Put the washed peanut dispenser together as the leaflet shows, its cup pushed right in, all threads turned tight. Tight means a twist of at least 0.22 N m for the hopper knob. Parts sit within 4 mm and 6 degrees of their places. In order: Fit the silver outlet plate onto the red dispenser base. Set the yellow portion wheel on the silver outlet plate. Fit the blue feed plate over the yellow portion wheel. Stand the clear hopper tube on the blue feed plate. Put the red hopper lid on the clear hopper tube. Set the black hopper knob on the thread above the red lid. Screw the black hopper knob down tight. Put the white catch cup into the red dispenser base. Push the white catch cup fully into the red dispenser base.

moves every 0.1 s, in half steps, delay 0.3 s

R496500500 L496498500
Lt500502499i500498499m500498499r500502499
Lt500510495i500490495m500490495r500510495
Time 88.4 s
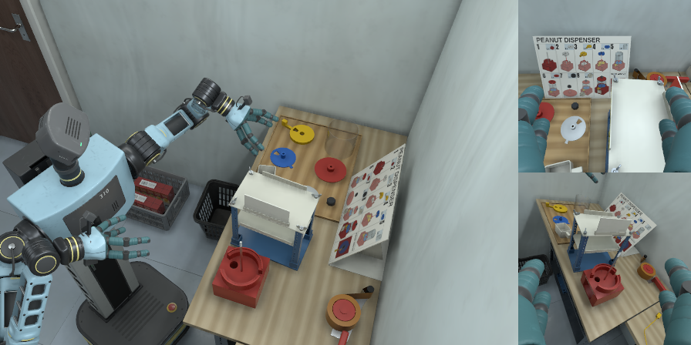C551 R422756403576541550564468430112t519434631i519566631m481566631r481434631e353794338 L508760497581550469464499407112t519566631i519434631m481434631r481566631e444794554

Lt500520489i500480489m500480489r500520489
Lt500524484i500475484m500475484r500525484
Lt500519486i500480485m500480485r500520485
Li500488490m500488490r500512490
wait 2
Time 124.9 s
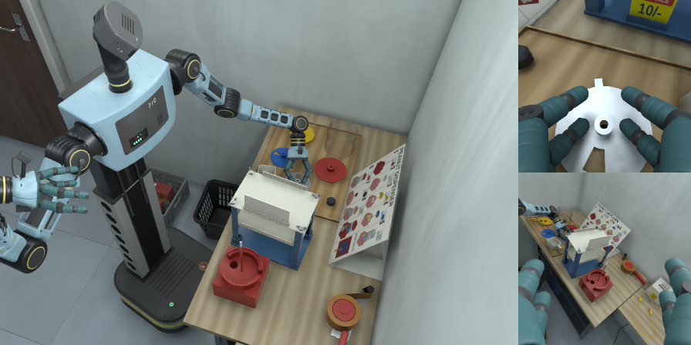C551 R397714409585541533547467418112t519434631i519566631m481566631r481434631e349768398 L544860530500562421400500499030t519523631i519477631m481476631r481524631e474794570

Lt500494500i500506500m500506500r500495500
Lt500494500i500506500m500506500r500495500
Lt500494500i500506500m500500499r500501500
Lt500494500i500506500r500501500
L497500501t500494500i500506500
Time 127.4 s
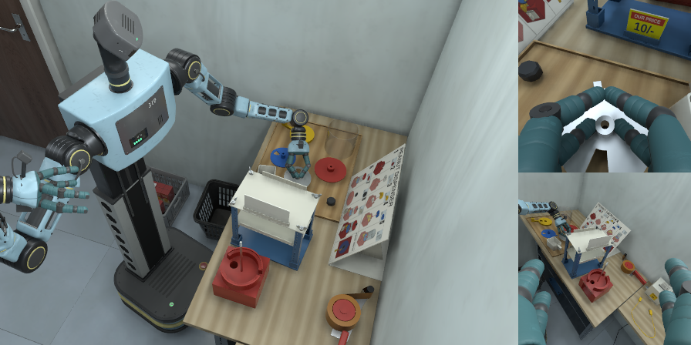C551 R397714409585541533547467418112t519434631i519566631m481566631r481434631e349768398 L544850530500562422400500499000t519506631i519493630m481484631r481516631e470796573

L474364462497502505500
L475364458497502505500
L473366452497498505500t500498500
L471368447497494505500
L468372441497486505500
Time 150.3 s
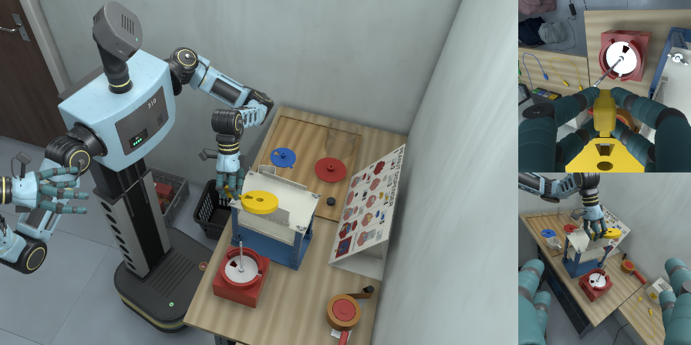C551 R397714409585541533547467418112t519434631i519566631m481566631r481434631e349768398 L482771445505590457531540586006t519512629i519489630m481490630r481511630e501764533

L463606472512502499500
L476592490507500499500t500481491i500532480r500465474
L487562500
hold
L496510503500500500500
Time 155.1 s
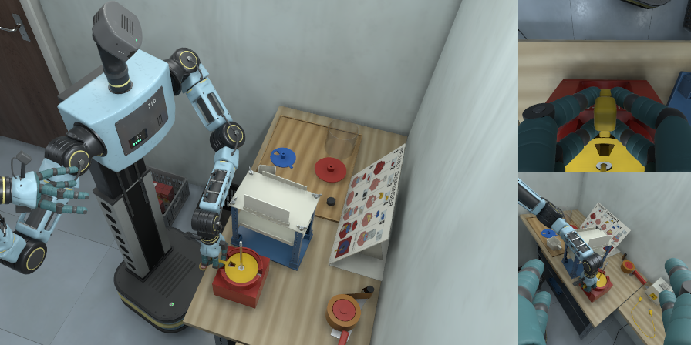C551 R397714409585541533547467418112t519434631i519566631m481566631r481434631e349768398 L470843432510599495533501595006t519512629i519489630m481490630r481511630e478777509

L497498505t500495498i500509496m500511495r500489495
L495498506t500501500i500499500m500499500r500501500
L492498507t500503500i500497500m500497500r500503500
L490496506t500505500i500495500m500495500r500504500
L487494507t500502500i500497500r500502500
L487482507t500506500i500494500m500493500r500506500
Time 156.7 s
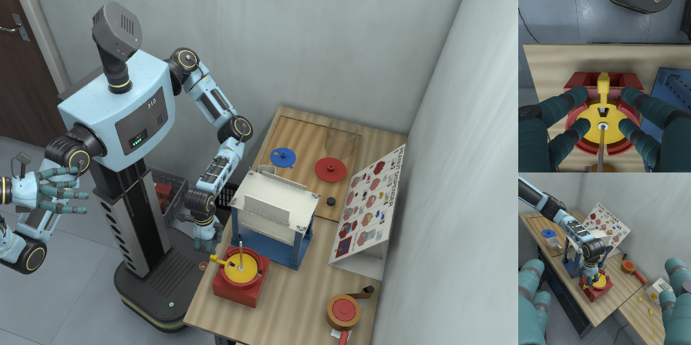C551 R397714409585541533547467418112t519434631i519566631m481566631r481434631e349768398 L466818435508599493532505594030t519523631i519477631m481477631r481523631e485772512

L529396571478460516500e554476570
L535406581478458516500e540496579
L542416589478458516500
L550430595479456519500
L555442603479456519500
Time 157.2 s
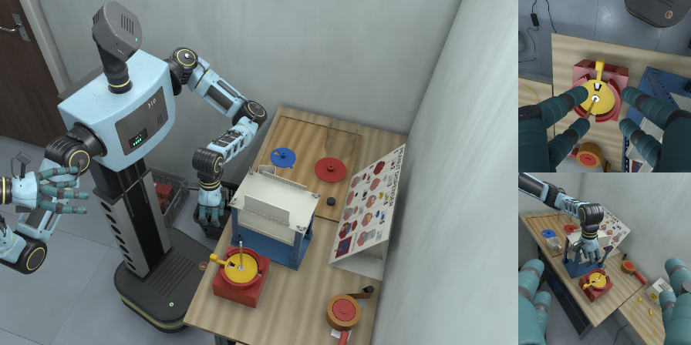C551 R397714409585541533547467418112t519434631i519566631m481566631r481434631e349768398 L470793445501598480515519597031t519524631i519477631m481477631r481523631e497765522

L559456609481456519500
L563468613481458519500
L564482616483458520500
L566494617483456520500
L567506620485456521500
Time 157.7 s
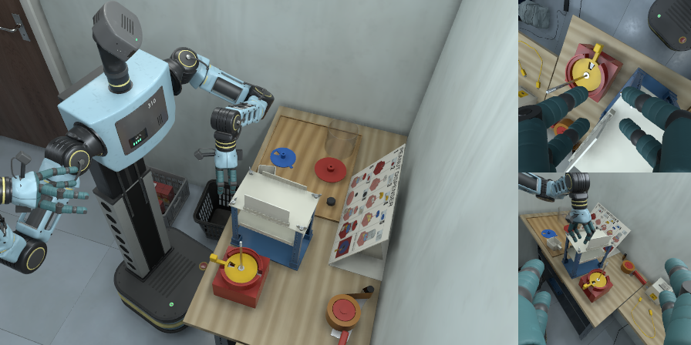C551 R397714409585541533547467418112t519434631i519566631m481566631r481434631e349768398 L479779463497593464482535592031t519524631i519477631m481477631r481523631e502767545

L568514621485456521500
L563520613485460520500e423444676
L556522601487464516500e416452641
L552526592488468514500e407500598
L555534598487464516500e389554562
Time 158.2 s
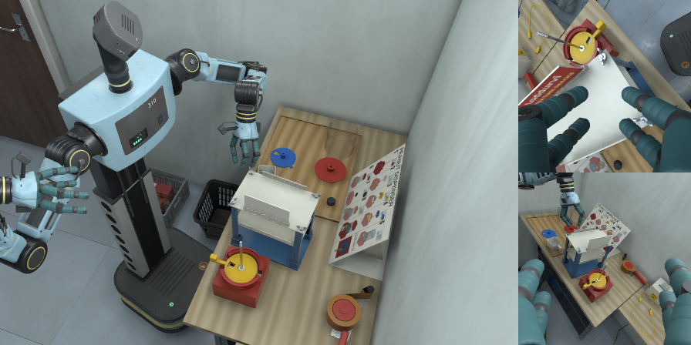C551 R397714409585541533548467418112t519434631i519566631m481566631r481434631e349768398 L493777487496587451450540577031t519524631i519477631m481477631r481523631e496766580

L561546608488460519500
L567558620487456520500
L566566626489456521500
L562572624489456521500
L557578621489456521500
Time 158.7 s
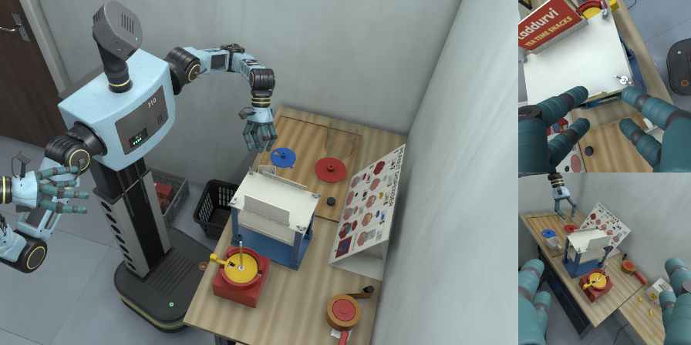C551 R397714409585541533547467418112t519434631i519566631m481566631r481434631e349768398 L505783506498581442428540557031t519524631i519477631m481477631r481523631e476769601

L555582616487458520500
L552588612487458520500
L548592608487460520500
L544596606487462520500
L540602602485462520500
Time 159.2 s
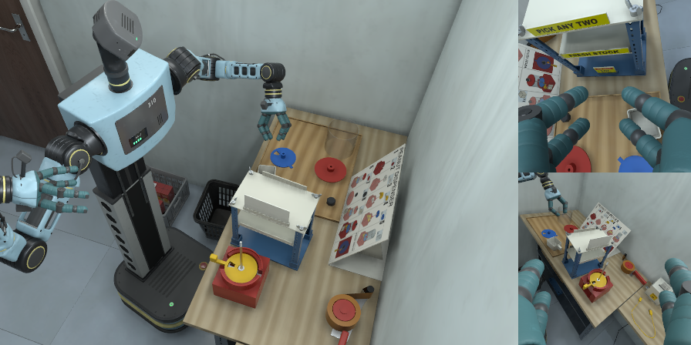C551 R397714409585541533547467418112t519434631i519566631m481566631r481434631e349768398 L519797531505575434409531529031t519524631i519477631m481477631r481523631e454781602

L535606599485462520500
L527614592485464520500
L519618586485466520500
L508624576485468520500
L498620564484470519500
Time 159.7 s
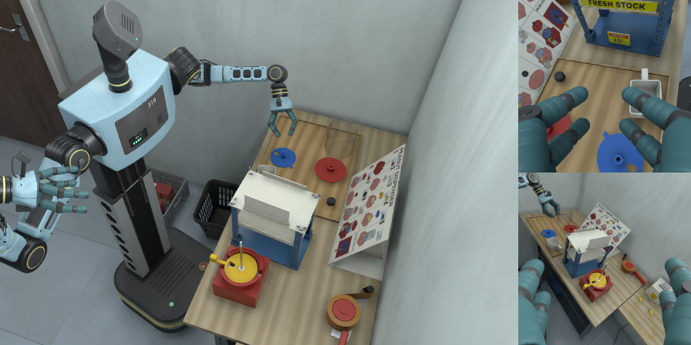C551 R397714409585541533547467418112t519434631i519566631m481566631r481434631e349768398 L529816552514569429402520500031t519524631i519477631m481477631r481523631e446786599

L487608547486474518500
L483584529487480516500
L486554515
hold
hold
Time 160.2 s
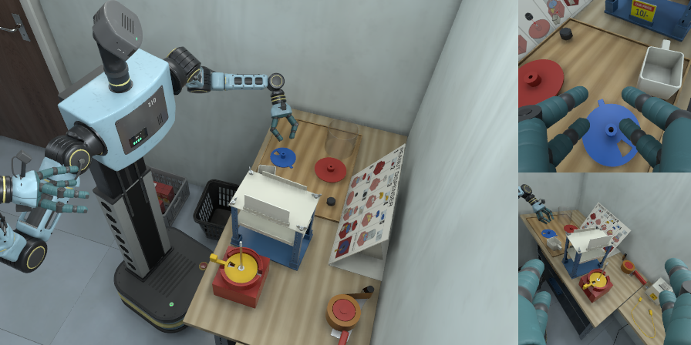C551 R397714409585541533547467418112t519434631i519566631m481566631r481434631e349768398 L532839568521563425403505477031t519524631i519477631m481477631r481523631e446790595

hold
hold
hold
hold
L498500499
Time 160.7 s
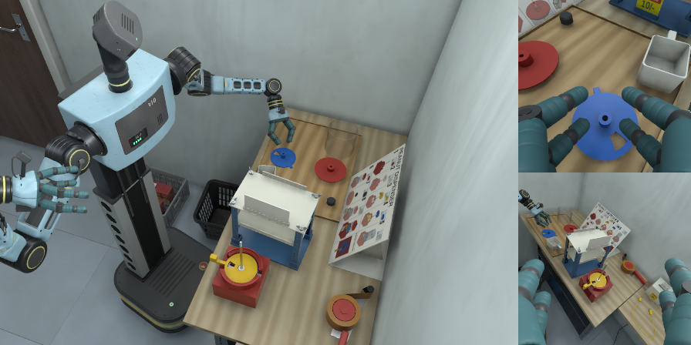C551 R397714409585541533547467418112t519434631i519566631m481566631r481434631e349768398 L530845570522562424404500472031t519524631i519477631m481477631r481523631e447791593

L499500497
hold
L499500497
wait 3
L499522493
L503546486
L504560479
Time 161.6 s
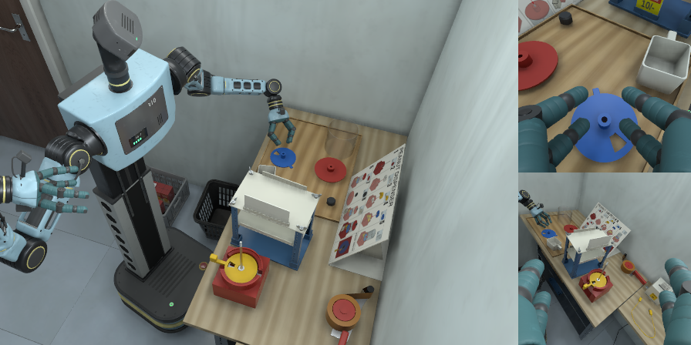C551 R397714409585541533547467418112t519434631i519566631m481566631r481434631e349768398 L530845569522562424404500472031t519524631i519477631m481477631r481523631e446792593

L505562478
L505550482
L502538487
L501522494
hold
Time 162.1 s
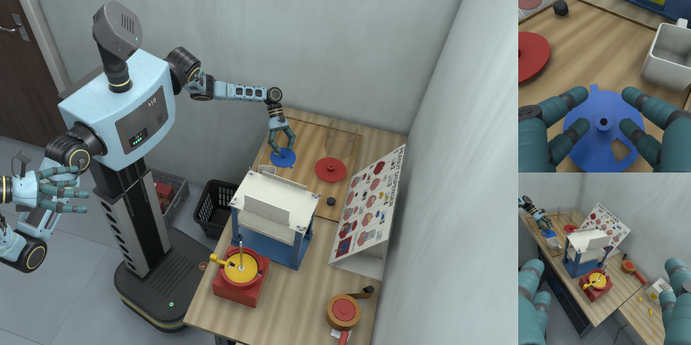C551 R397714409585541533547467418112t519434631i519566631m481566631r481434631e349768398 L531855566522561424404500472031t519524631i519477631m481477631r481523631e449793590

hold
Lt500495500i500504500m500506500r500495500
hold
Li500504500m500506500r500495500
Lt500495500i500504500m500506500r500495500
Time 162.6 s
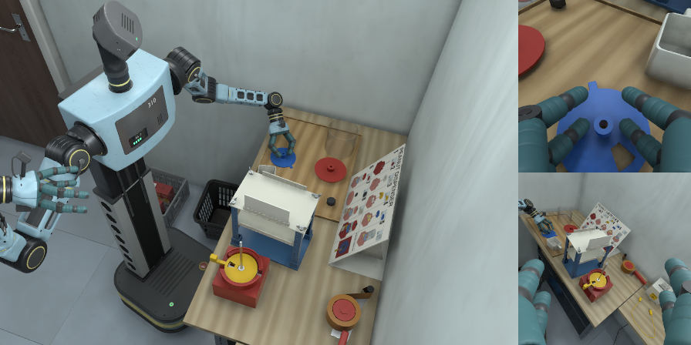C551 R397714409585541533547467418112t519434631i519566631m481566631r481434631e349768398 L531859565522562424404500472031t519524631i519477631m481477631r481523631e451794588

Li500504500m500506500r500495500
Lt500496500i500504500m500506500r500495500
Lt500495500i500504500m500501499r500500499
Li500504500r500500499
Lt500495500i500504500
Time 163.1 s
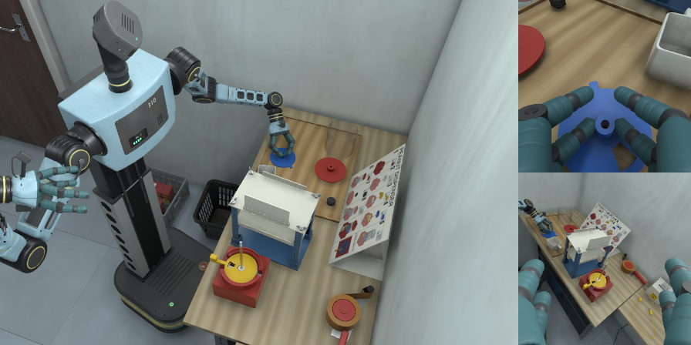C551 R397714409585541533547467418112t519434631i519566631m481566631r481434631e349768398 L531859565522562424404500472017t519516631i519483631m481484632r481517632e451794588

Lt500495500i500504500
Lt500495500i500504500
Lt500495500i500504500
Lt500496500i500504500
Lt500499499i500503499m500505499r500495499
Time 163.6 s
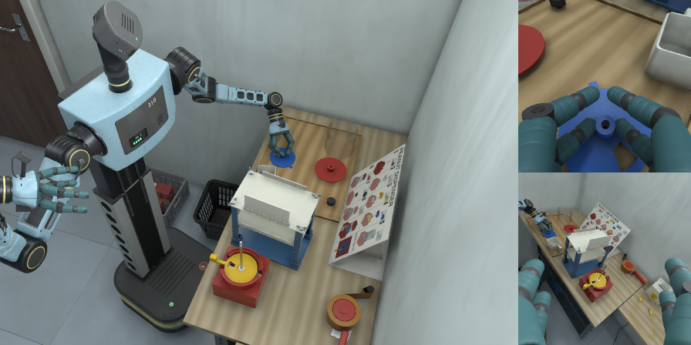C551 R397714409585541533547467418112t519434631i519566631m481566631r481434631e349768398 L531859565522562424404500472005t519509631i519488631m481484631r481518631e451794588

Lt500496497i500507496m500510496r500490496
Lt500493495i500513493m500516493r500484494
Lt500492496r500484494
Lt500499500i500503499m500506498r500494498
Lt500501500i500499500m500503499r500496499
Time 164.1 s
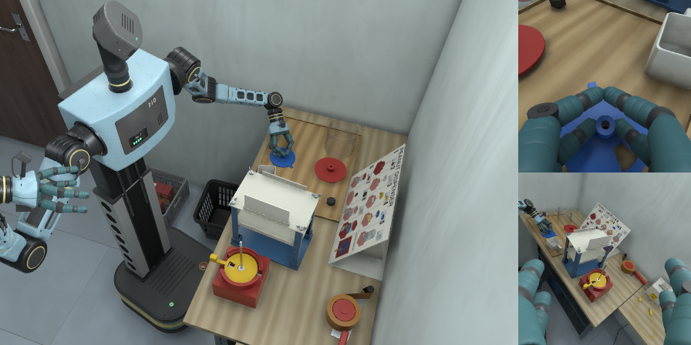C551 R397714409585541533547467418112t519434631i519566631m481566631r481434631e349768398 L531859565522562424404500472000t519505630i519492630m481486631r481516631e451794588

Lt500501500
Lr500496499
Lt500498500i500503499m500507498r500493498
Lt500494497i500510496m500513495r500487495
Lt500492496i500513494m500516493r500484493
Lt500495498i500508497m500511496r500488496
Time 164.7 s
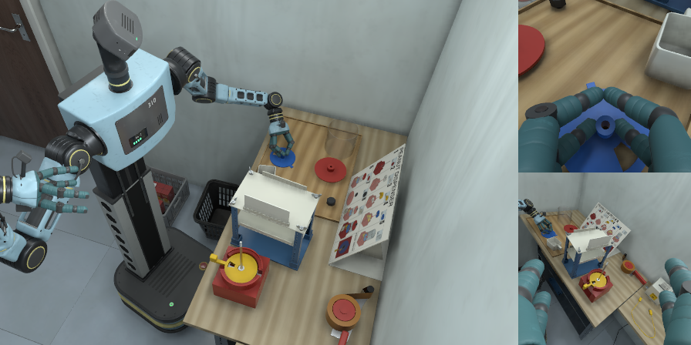C551 R397714409585541533547467418112t519434631i519566631m481566631r481434631e349768398 L531859565522562424404500472000t519506630i519491630m481485631r481517631e451794588

Lt500501501i500499500m500503499r500496499
hold
Lt500501500r500496499
Lt500498499i500503499m500507498r500493498
Lt500494497i500509496m500513495r500487495
Lt500492496i500513494m500516493r500484493
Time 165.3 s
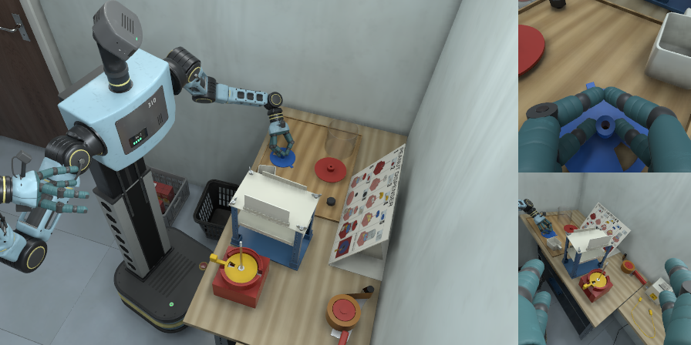C551 R397714409585541533547467418112t519434631i519566631m481566631r481434631e349768398 L531859565522562424404500472000t519506630i519491630m481485631r481517631e451794588

Lt500495498i500508497m500512496r500488496
Lt500501500i500499500m500503499r500497499
hold
Lt500501500
Lt500498500i500503499m500507498r500493498
Lt500494497i500509496m500513495r500487495
Lt500492496i500512494m500516493r500484493
Lt500495498i500508497m500511496r500488496
Lt500501501i500499501m500503499r500496499
Lt500502501
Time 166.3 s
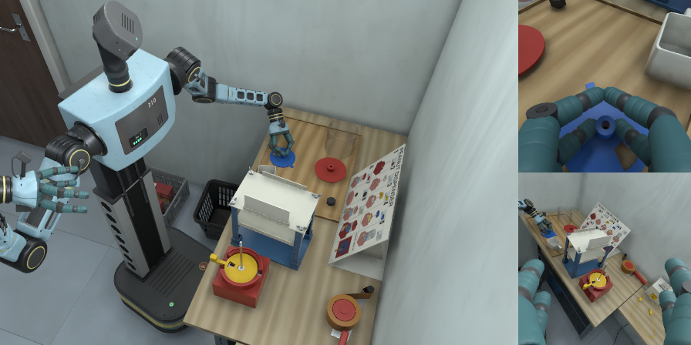C551 R397714409585541533547467418112t519434631i519566631m481566631r481434631e349768398 L531859565522562424404500472000t519505629i519493629m481486631r481516631e451794588

Lt500501500i500499500
Lt500498499i500503499m500507498r500493498
Lt500494497i500509496m500513495r500487495
Lt500492496i500512494m500516493r500484493
Lt500495497i500507496m500512495r500488495
Lt500501501i500499500m500503499r500497499
hold
Li500499500r500496499
Lt500498499i500502499m500507498r500493498
L499498502t500494497i500509496m500513495r500487495
L499486502t500492496i500512494m500516493r500484493
L499472502t500496498i500508497m500511496r500488496
L498462499t500501501i500499501m500503499r500496499
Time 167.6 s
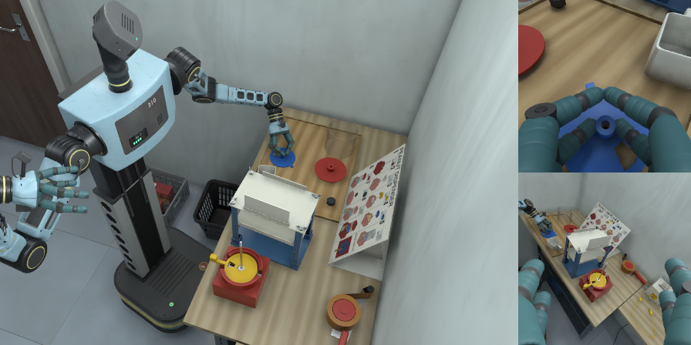C551 R397714409585541533547467418112t519434631i519566631m481566631r481434631e349768398 L531859565522562424404500472000t519506630i519492629m481486631r481517631e451794588

L498458499
L498468499t500501500i500499500
Lt500499499i500503499m500507498r500493498
L499492502t500494497i500509496m500513495r500487495
Lt500492496i500512494m500516493r500484493
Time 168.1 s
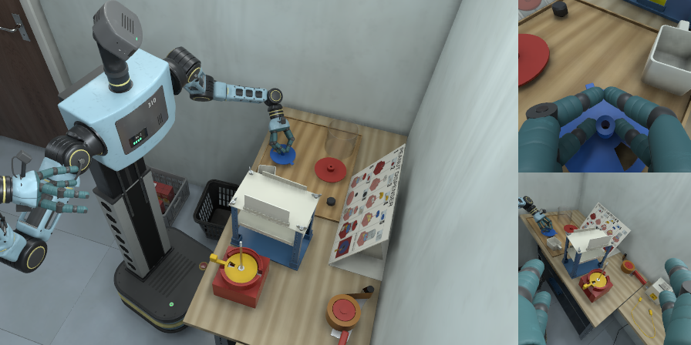C551 R397714409585541533547467418112t519434631i519566631m481566631r481434631e349768398 L531853565522562425404500472000t519506630i519492630m481485631r481517631e449794589

Lt500495498i500507497m500512495r500488496
Lt500501501i500499501m500503499r500497499
hold
Lt500501500i500499500
hold
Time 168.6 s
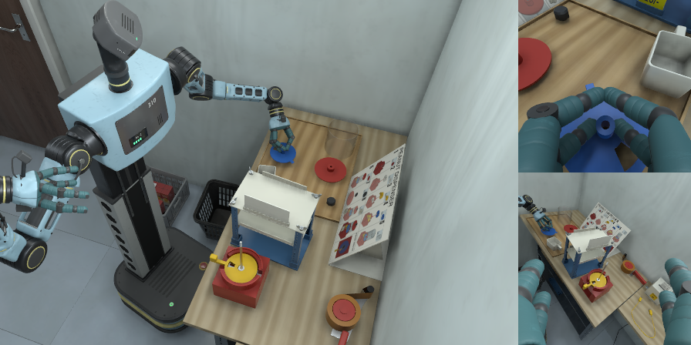C551 R397714409585541533547467418112t519434631i519566631m481566631r481434631e349768398 L531851565522562424404500472000t519505629i519493629m481486631r481516631e448793590

Lt500496498i500506497m500510496r500489496
Lt500492496i500512494m500516493r500484493
hold
Lt500499500i500501500m500505498r500495498
Lt500501501i500498501m500503499r500497500
Lr500497499
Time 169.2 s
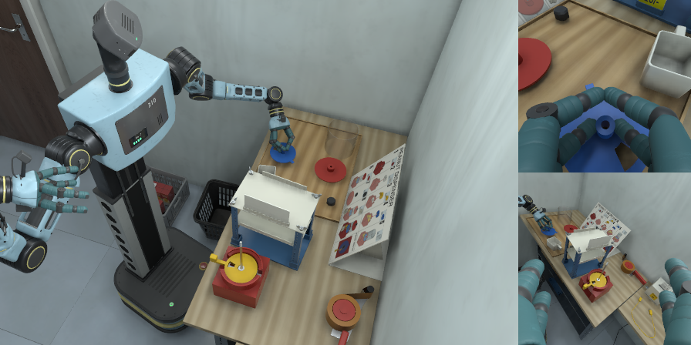C551 R397714409585541533547467418112t519434631i519566631m481566631r481434631e349768398 L531851565522562424404500472000t519505629i519493629m481486631r481516631e448793590

Lm500504499r500496499
Lt500498498i500504498m500507497r500492497
Lt500494497i500510496m500513495r500486495
Lt500492496i500512494m500516493r500484493
Lt500496498i500506497m500511496r500489496
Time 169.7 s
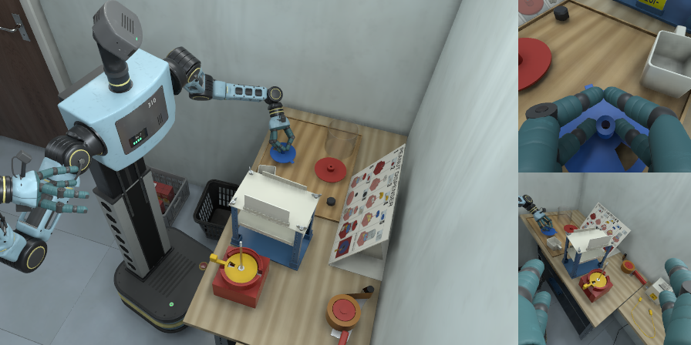C551 R397714409585541533547467418112t519434631i519566631m481566631r481434631e349768398 L531851565522562424404500472000t519506630i519491630m481485631r481517631e448793590

Lt500501501i500499500m500504499r500497499
hold
Li500499500m500504499
hold
Lt500496498i500507497m500510496r500490496
Lt500492496i500512494m500516493r500484494
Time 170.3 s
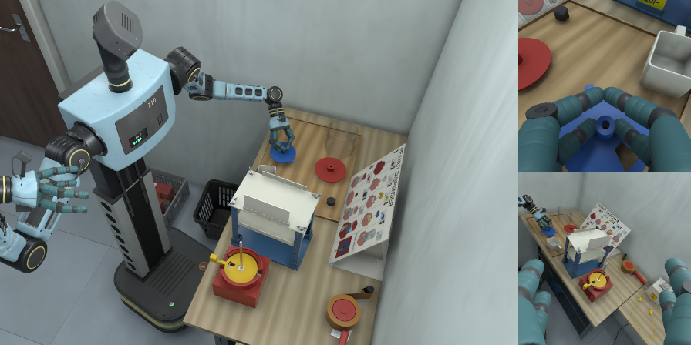C551 R397714409585541533547467418112t519434631i519566631m481566631r481434631e349768398 L531851565522562424404500472000t519506630i519492629m481485631r481517631e448793590

Li500512495
Lt500499500i500501500m500505498r500495498
Lt500501501i500499501m500503499r500497499
hold
Lm500504499
Lt500497498i500504498m500508497r500492497
Lt500493496i500510495m500514494r500486495
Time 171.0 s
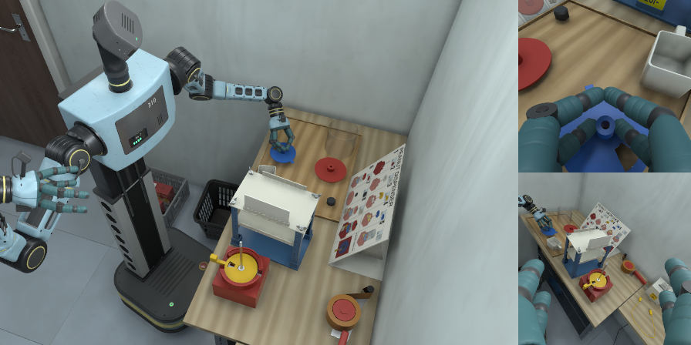C551 R397714409585541533547467418112t519434631i519566631m481566631r481434631e349768398 L531851565522562424404500472000t519506630i519492629m481486631r481517631e448793590

Lt500492496i500512494m500516493r500484494
Lt500497498i500506497m500510496r500489496
Lt500501500i500499500m500503499r500497499
hold
Lt500501500m500504499
Lt500498500i500503499m500507498r500493498
Lt500494498i500509496m500513495r500487495
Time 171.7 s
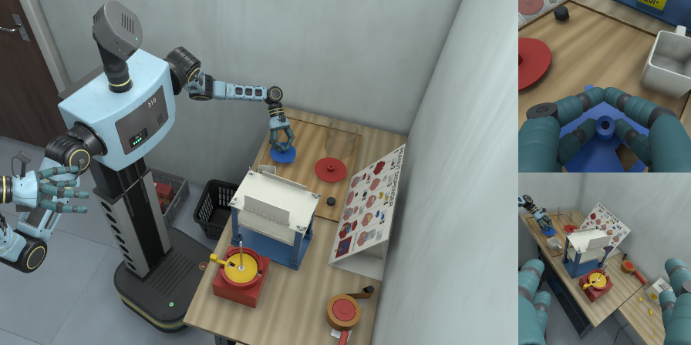C551 R397714409585541533547467418112t519434631i519566631m481566631r481434631e349768398 L531851565522562424404500472000t519505629i519493629m481486630r481516630e448793590

Lt500492497i500512495m500516494r500484494
Lt500497499i500505498m500510497r500490497
Lt500501501i500499501m500503499r500497499
Lt500502500
Lt500501500i500499500
Lt500499499i500502499m500506498r500494498
Lt500494498i500508496m500512495r500488496
Lt500492496i500512494m500516493r500484494
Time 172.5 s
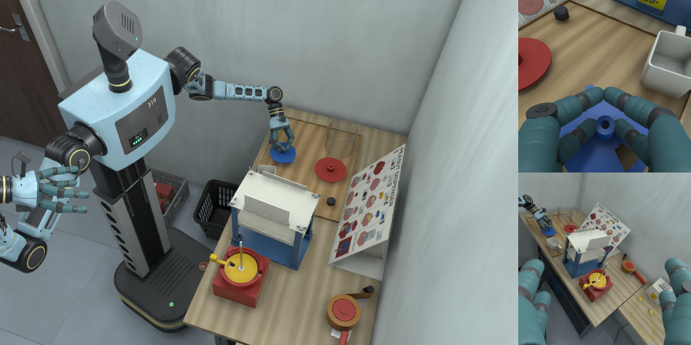C551 R397714409585541533547467418112t519434631i519566631m481566631r481434631e349768398 L531851565522562424404500472000t519506630i519492630m481485631r481517631e448793590

Lt500494498i500508497m500513495r500487496
Lt500501501i500499501m500504499r500497499
hold
Lt500501500i500499500
Lt500499499i500502499m500506498r500494498
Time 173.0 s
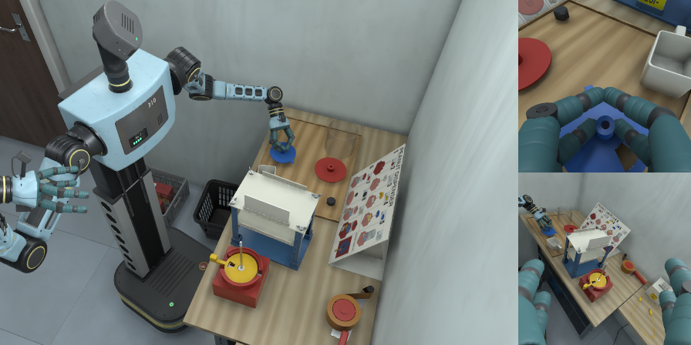C551 R397714409585541533547467418112t519434631i519566631m481566631r481434631e349768398 L531851565522562424404500472000t519505629i519493629m481486631r481516631e448793590

Lt500495497i500508496m500512495r500488495
Lt500492496i500512494m500516493r500484493
Lt500495498i500509496m500513495r500487495
Lt500501501i500499501m500503499r500497500
Lr500497500
Li500499500r500496499
Lt500499499i500501499m500505498r500494498
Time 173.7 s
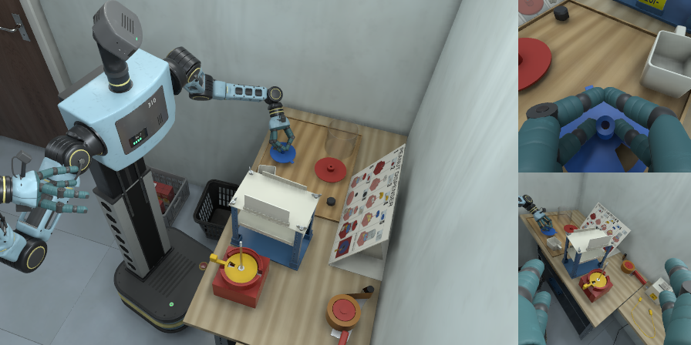C551 R397714409585541533547467418112t519434631i519566631m481566631r481434631e349768398 L531851565522562424404500472000t519505629i519493629m481486631r481516630e448793590

Lt500495497i500508496m500511495r500488495
Lt500492496i500512494m500516493r500484493
Lt500495498i500508497m500511496r500488496
Lt500501501i500499501m500503499r500496499
hold
Lr500496499
